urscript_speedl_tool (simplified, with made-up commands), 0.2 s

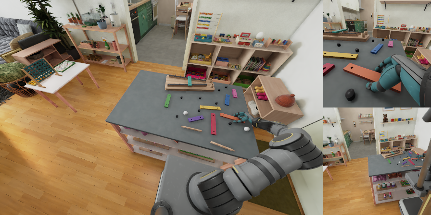R 520 649 410, -61 76 25, 38 0 93, 26, tips 13 12 105, 12 66 106, 6 37 62. Base. Head 15 52. Camera 661, 0 79 62, 100 0 0

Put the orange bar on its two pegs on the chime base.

speedl(in_tool([0.000, 0.000, 0.000, 0.00, 0.00, 0.00]), a=5)
rq_move(194)
set_thumb([0.004, 0.024, 0.000])
set_index([0.000, -0.027, 0.000])
set_middle([0.000, 0.000, 0.000])
set_base([0.000, 0.000, 0.00])
set_head([0.00, 0.00])
